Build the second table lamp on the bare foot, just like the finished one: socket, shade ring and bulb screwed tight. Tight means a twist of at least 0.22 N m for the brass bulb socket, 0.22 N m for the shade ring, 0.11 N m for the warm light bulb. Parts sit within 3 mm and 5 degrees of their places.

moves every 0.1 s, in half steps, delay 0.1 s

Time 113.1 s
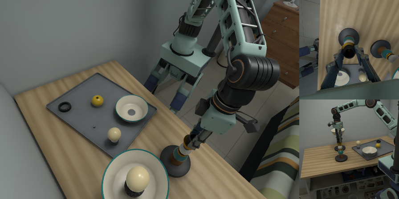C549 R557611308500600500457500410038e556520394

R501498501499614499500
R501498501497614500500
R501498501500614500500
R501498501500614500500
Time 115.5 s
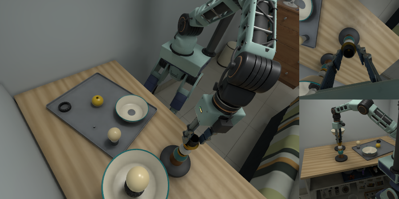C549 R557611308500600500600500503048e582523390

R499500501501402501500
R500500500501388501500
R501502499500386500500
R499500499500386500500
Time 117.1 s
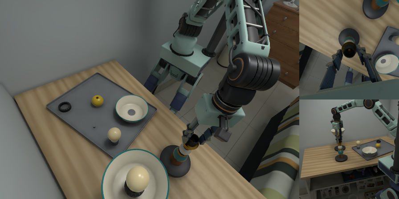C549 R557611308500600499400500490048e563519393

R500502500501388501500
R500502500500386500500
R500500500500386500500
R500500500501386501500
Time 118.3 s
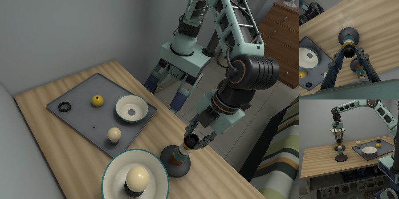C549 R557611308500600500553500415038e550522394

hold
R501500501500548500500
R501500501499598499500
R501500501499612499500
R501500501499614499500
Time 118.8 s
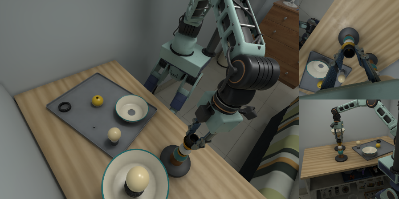C549 R557611308500600500510500400038e552521394

R501500501499616499500
R500500500499614499500
R500500500499616499500
R501500501500616500500
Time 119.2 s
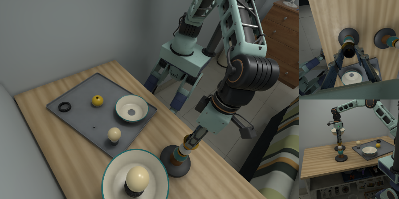C549 R557611308500600500430500429038e557520393

R501500501500614500500
R501500501500614500500
R500500500499614499500
R500500500499616499500
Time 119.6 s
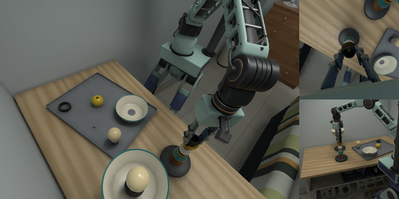C549 R557611308500600500400500508038e562520393

R500500500499614499500
R500498500499614499500
R500498500499614499500
R500498500499614499500e531502498
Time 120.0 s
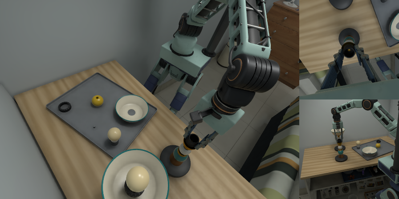C549 R557611308500600500442500582038e568520393

R500498500497614500500
R500498500497614500500
R500498500497614500500
R500498500499612499500
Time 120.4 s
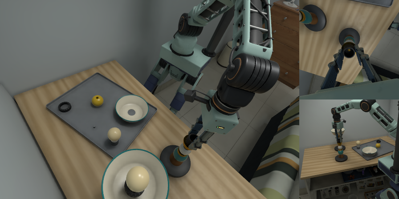C549 R557612308500600500526500597038e574521392

R501498501497614500500
R501498501499614501500
R501498501500614500500
R501498501500606500510
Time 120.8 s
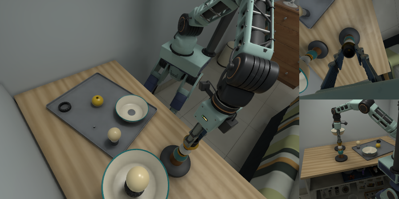C549 R557612308500600500591500542038e579522391

R501498501500566500500
hold
hold
hold
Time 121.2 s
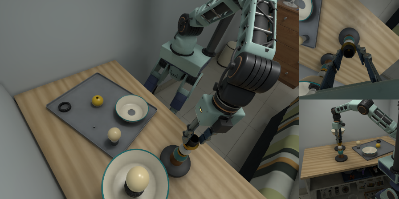C549 R557611308500600500600500503048e582523390

R500500500500500500500
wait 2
R497500500500452500500
R497500500501402501500
R500500500501386501500
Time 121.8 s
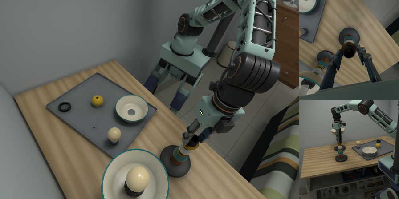C549 R557611308500600500596500528048e581523391

R501502499500386500500
R500500500500388500500
R499500501501386501500
R500500500501384501500
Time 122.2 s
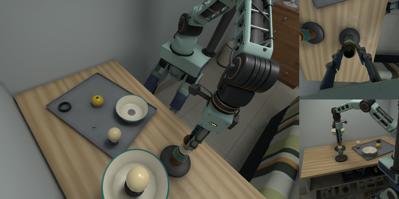C549 R557611308500600500540500592048e575521392

R500500500501386501500
R500500500501386501500
R500500500503386500500
R499500499503386500500
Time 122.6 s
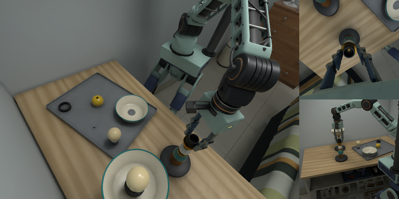C549 R557611308499600500455500589048e570520393

R500500500500386500500
R500500500500388500500
R500500500501388501500
R500502500501386501500e483500500
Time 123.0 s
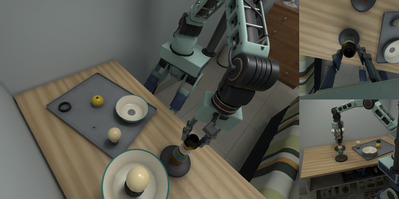C549 R557611308500600500403500524048e564520393

R501500501501384501500
R500500500501388501500
R500500500501388501500
R500502500503386500500
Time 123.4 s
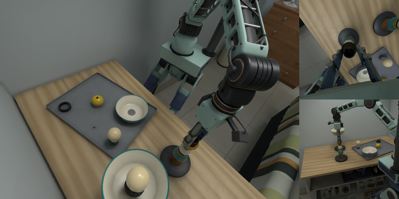C549 R557611308500600500419499441048e560520393

R500500500503386500500
R499500499501386501500
R500500500500386500500
R501502501500386500500
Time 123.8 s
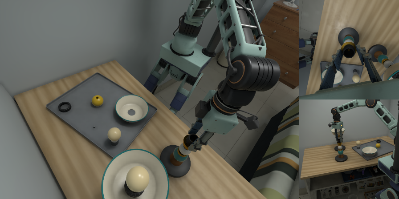C549 R557611308500600500494500400048e555521393

R500502500501394501481
R500500500501434501500
hold
hold
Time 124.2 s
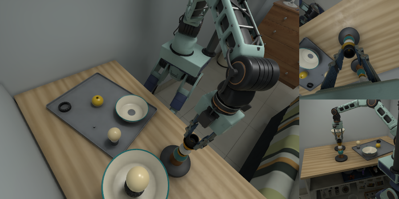C549 R557612308500600500553500415038e550522393

R500498500500500500500
hold
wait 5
R500498500499548499500
R500498500499598499500
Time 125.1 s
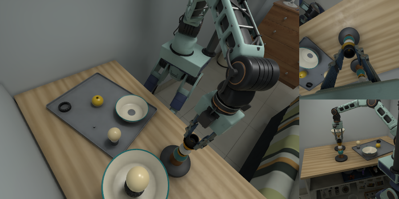C549 R557611308500600500549500413037e550522393

R500498500499614499500
R500498500499614499500
R500496500499614499500
R500496500499614501500
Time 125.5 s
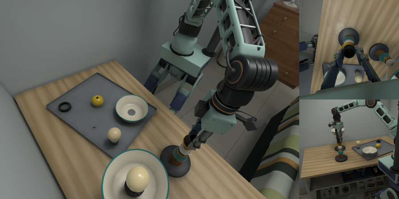C549 R557612308501600500466500406037e555521393

R500496500499614501500
R500496500497616500500
R500496500497614500500
R500496500499614499500
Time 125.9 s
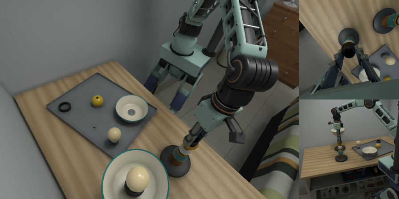C549 R557612308500600500406500465037e560520393

R500496500499614499500
R500496500500614500500
R500496500500614500500
R500496500497614500500
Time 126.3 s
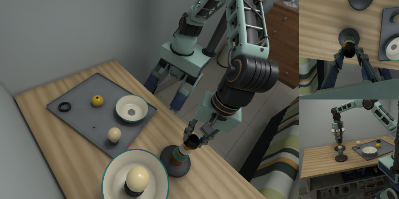C549 R557612308500600501413500550037e565520393

R500496500497614500490
R500496500499614499500
R500496500499614499500e531504495
R499496501499612501500
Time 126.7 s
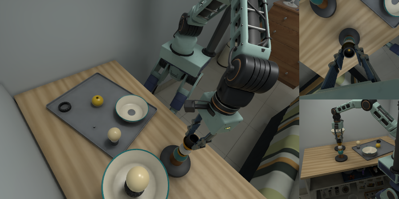C549 R557612308500600500482500598037e570520392

R499496501499614501500
R499496501497614500500
R499496501497614500500
R499496501499614501500
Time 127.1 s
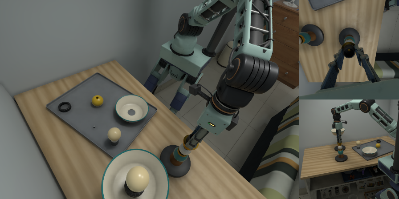C549 R557612308500600500555500583037e576521391

R499496501500614500500
R499496501500606500511
R499496501500566500500
R500498500499522501500
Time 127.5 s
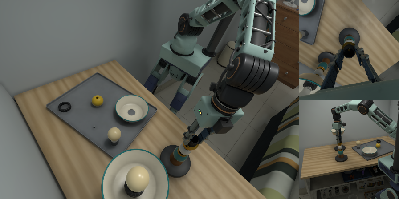C549 R557611308500600500600500507042e581523390

hold
hold
hold
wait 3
R501502501
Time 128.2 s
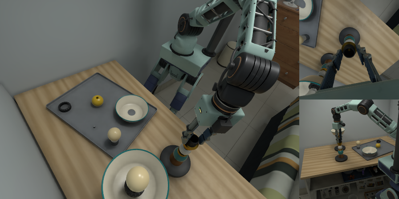C549 R557612308500600500600500504048e582523390

hold
R500500500
hold
hold
R500500500500452500500
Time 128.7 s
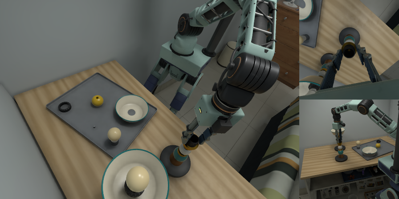C549 R557612308500600500600500504048e582523390

R500500500501404501500
R500500500503388500500
R500500500503386500500
R500500500500384500500
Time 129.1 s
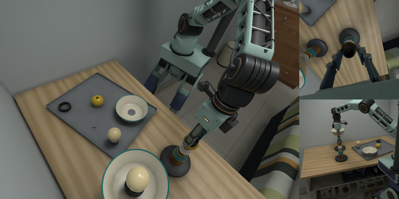C549 R557612308500600500575500566048e578522391

R500500500500384500500
R500500500501386501500
R500500500501388501500
R500500500501386501500
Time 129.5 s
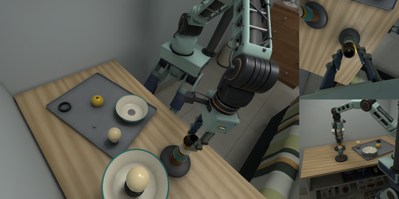C549 R557612308500600500497500600048e573520392

R500500500501388501500
R500500500503386500500
R500500500503386500500
R500500500500386500500
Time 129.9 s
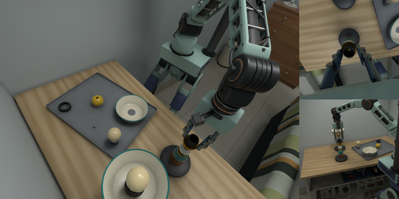C549 R557612308500600500422500562048e567520393

R500500500500386500500
R500500500501386501500
R500502500501388501500
R500502500501386501500e483502500
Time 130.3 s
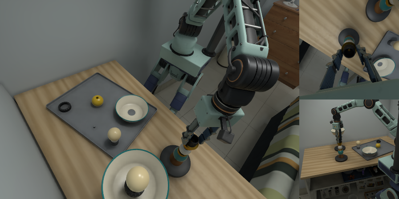C549 R557612308500600500402500480048e562520393

R500500500501386501500
R501500499501386501500
R499500501501386501500
R499500501503386500500
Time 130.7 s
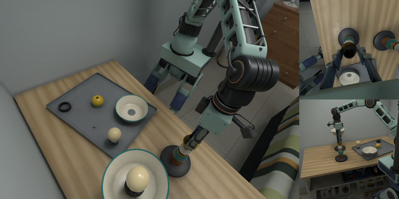C549 R557612308500600500453499412048e557520393

R500500500503388500500
R501500499500386500500
R500502500500394500481
R500500500500434500500
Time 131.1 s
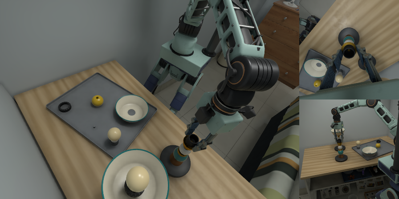C549 R557612308500600500536500407048e552521393

R500500500500478500500
hold
R500500500500500500500
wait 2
R500500500500550500500
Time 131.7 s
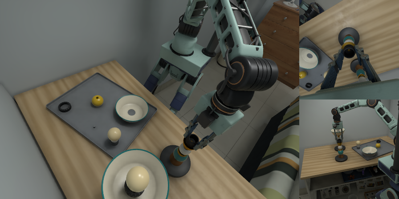C549 R557612308500600500553500415038e550522393

R500500500499600499500
R500500500499614499500
R500500500499616499500
R500500500499616501500
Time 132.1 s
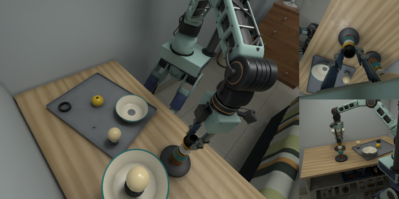C549 R557612308500600500497500400038e553521393

R500498500499618501500
R500498500497616500500
R500498500497618500500
R500498500500616500500
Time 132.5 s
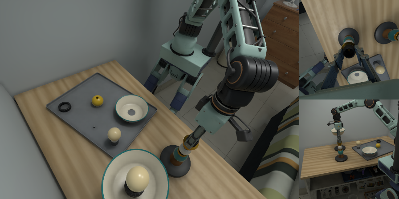C549 R557612308500600500420500439038e559520393

R500498500500616500500
R500498500499616499500
R500498500497616500500
R500498500497616500500
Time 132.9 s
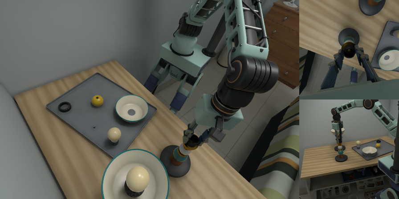C549 R557612308500600500403500524038e564520393

R500498500499616499500
R500498500499618499500
R500498500499618499500
R500498500497616500500
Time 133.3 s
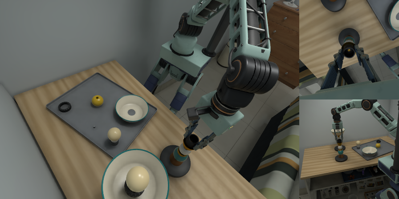C549 R557612308500600501457500591038e569520392

R500498500497616500500e533504499
R500498500497616500500
R500498500499614501500
R499498501499606501500
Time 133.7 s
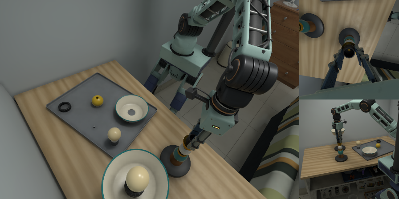C549 R557612308500600500544500590038e575522391

R499498501497596500500
R499498501499582499500
R500498500500566500500
R500500500500540500500
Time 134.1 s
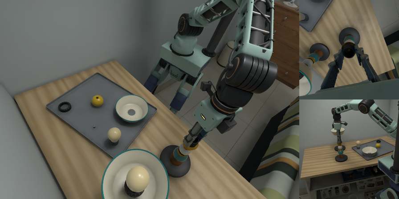C549 R557612308500600500592500538038e580523391

R500500500
hold
hold
R500500500500500500514
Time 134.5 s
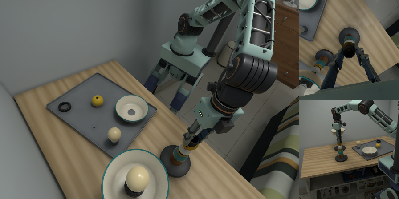C549 R557612308500600500598500522038e581523391

hold
hold
hold
hold
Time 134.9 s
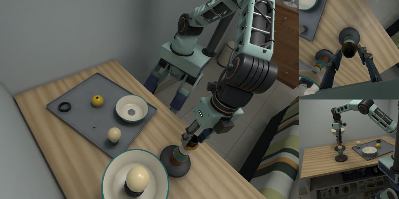C549 R557612308500600500598500522053e581523391

hold
R500494500
R500482500
R498460504
R494438508
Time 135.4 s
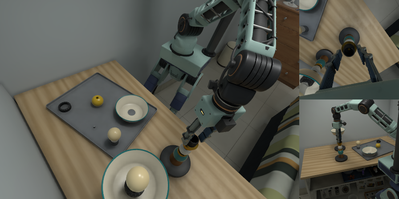C549 R557609308500600500598500522053e581523391

R481434524500488503500
R459452550500466508500
R445486572497450511473
R437520582495444513500
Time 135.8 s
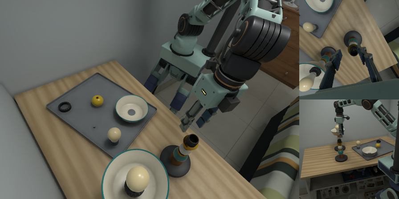C549 R552598313497600499594503534053e579515398

R434544585494442514500
R434550582493442513500
R434550582493444510500
R436550583491444508500
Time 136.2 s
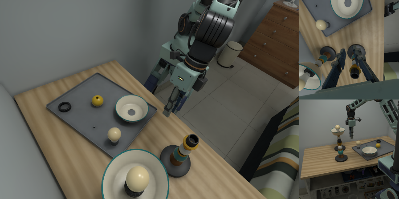C549 R535607334490599488566515573026e575503414

R434552585491444508500
R434550585490444507500
R437548579489446505500
R442546575490448504500
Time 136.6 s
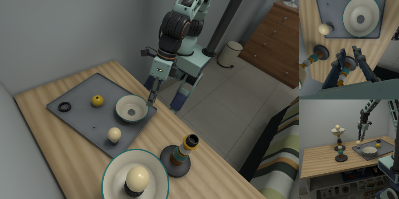C549 R521618352493597476529525592026e565498427

R446542571491452503500
R447542570491454503500
R446542571490452501500
R445546572492452500500
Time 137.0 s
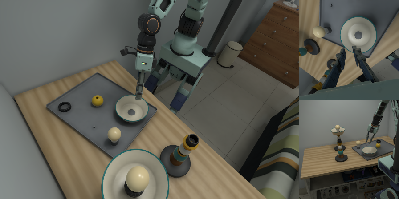C549 R509628367502594467495533594026e553498431

R437550579493454498500
R442550575492456497500
R452546565492458497500e417536497
R466540546493464498500e435534493
